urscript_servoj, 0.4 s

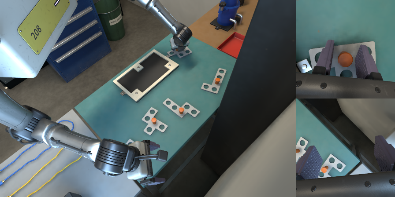R joints -21 -9 11 125 13 -72 149, 346 -233 209, 55 15 -82, 26 -97 0, 94. L joints 25 43 -66 63 33 -73 -36, 370 492 34, -18 50 -85, 94 33 0, 40. Torso joints 629. Base. Camera 420 -377 820, -18 52 -83, 98 14 -12
servoj([-0.3676, -0.1627, 0.1923, 2.1820, 0.2271, -1.2564, 2.6061]) # right
rq_move(0) # right
servoj([0.4303, 0.7538, -1.1538, 1.1010, 0.5675, -1.2749, -0.6317]) # left
rq_move(146) # left
set_torso([0.629])
set_base([0.000, 0.000, 0.0000])

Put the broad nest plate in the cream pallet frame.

servoj([0.4304, 0.7536, -1.1536, 1.0996, 0.5677, -1.2741, -0.6323]) # left
rq_move(255) # left
